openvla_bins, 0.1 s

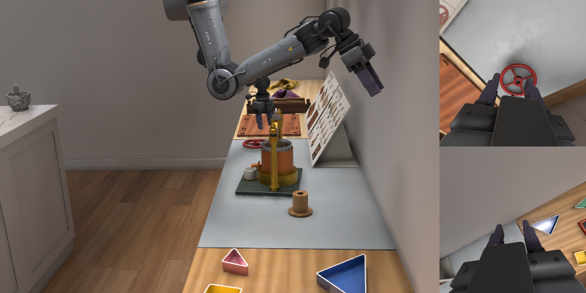R 414 -154 1335, 54 84 3, -43 30 -85, 43. L 218 -104 2404, 12 94 32, -80 28 -53, 55. Base. Camera 758, -5 -95 -30

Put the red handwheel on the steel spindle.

128 128 128 128 128 128 115 120 137 137 129 135 134 149 128 128 128
